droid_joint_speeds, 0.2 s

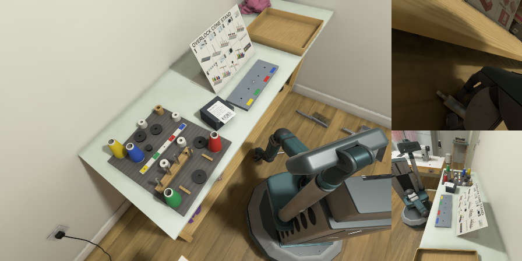R joints -9 106 74 -37 10, 519 97 0, 0 11 -99, 100 2 0, 17, tips 17 24 106, 17 70 108, 6 44 75. Torso joints 207. Base. Camera -231 465 1636, 55 7 -83, -5 -99 -11

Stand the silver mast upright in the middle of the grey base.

[0.00, 0.05, -0.08, 0.03, 0.00, 0.82, 0.000, 0.000, 0.000, 0.000, 0.000, 0.000, 0.000, 0.000, 0.000, 0.000, 0.000, 0.000, 0.00]
